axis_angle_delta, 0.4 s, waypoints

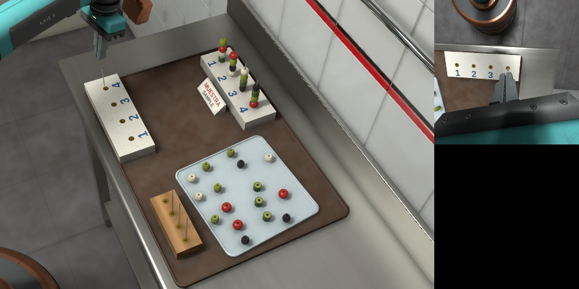R 623 94 164, -21 0 -98, 0 100 0, 1. Camera 109 -810 1132, 44 42 -79, 74 -67 5

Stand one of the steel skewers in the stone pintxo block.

position: 0.2 0.0 -1.0; rotation: 0.59 -0.81 -0.02 0.1; gripper: 0.0
